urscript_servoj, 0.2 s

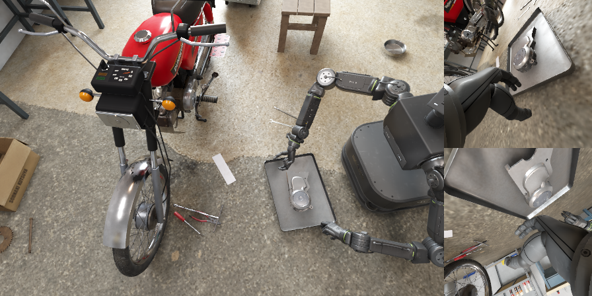R joints 79 44 -117 93 -48 -6 11, 605 -112 178, 95 28 -14, -31 72 -63, 50, tips 13 8 104, 20 71 105, 5 70 105, -8 34 56, -18 33 50. L joints 1 51 -14 107 72 -55 -56, 448 269 112, 23 5 -97, -39 92 -5, 49, tips 13 -8 104, 20 -70 105, 5 -70 105, -9 -34 56, -18 -33 50. Torso joints 37. Base. Camera 900 482 1551, -1 -48 -88, -98 16 -7
servoj([1.3861, 0.7597, -2.0383, 1.6223, -0.8307, -0.1109, 0.1919]) # right
rq_move(98) # right
set_thumb([0.013, 0.008, 0.104]) # right
set_index([0.020, 0.071, 0.105]) # right
set_middle([0.005, 0.070, 0.105]) # right
set_ring([-0.008, 0.034, 0.056]) # right
set_little([-0.018, 0.033, 0.050]) # right
servoj([0.0188, 0.8852, -0.2513, 1.8649, 1.2537, -0.9623, -0.9799]) # left
rq_move(99) # left
set_thumb([0.013, -0.008, 0.104]) # left
set_index([0.020, -0.070, 0.105]) # left
set_middle([0.005, -0.070, 0.105]) # left
set_ring([-0.009, -0.034, 0.056]) # left
set_little([-0.018, -0.033, 0.050]) # left
set_torso([0.037])
set_base([0.000, 0.000, 0.0000])

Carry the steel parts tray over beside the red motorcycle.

servoj([1.4552, 0.7625, -2.1464, 1.6313, -0.6697, -0.1256, 0.2772]) # right
set_index([0.020, 0.070, 0.106]) # right
set_middle([0.005, 0.071, 0.105]) # right
set_ring([-0.009, 0.034, 0.055]) # right
servoj([0.0833, 0.8569, -0.2978, 1.8227, 1.2764, -0.9950, -1.0553]) # left
set_index([0.020, -0.070, 0.106]) # left
set_base([0.000, 0.000, -0.0001])
